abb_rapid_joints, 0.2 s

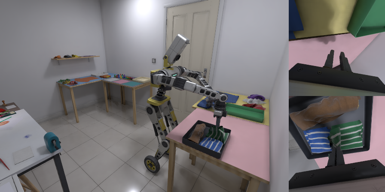R joints 96 24 -117 60 -78 72 -146, 584 -211 883, 5 -7 -100, 0 100 -7, 2. L joints 49 69 -78 111 57 -30 133, 464 235 817, 53 -40 -75, 82 1 58, 20. Torso joints 402. Base. Camera 746 -1213 1429, -60 72 -34, 77 64 -2
T_ROB_R: MoveAbsJ [95.6,23.7,-116.6,59.6,-78.0,71.8,-146.5], vmax, fine, tool0;
T_ROB_R: g_MoveTo 2.0;
T_ROB_L: MoveAbsJ [48.5,68.8,-77.5,110.5,57.0,-29.7,133.2], vmax, fine, tool0;
T_ROB_L: g_MoveTo 19.5;
Set_torso [401.7];
Set_base [0.0,0.0,0.0];

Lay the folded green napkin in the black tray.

T_ROB_R: MoveAbsJ [94.5,20.6,-117.5,58.3,-79.5,71.6,-144.0], vmax, fine, tool0;
T_ROB_R: g_MoveTo 0.0;
Set_base [-0.1,0.0,0.0];
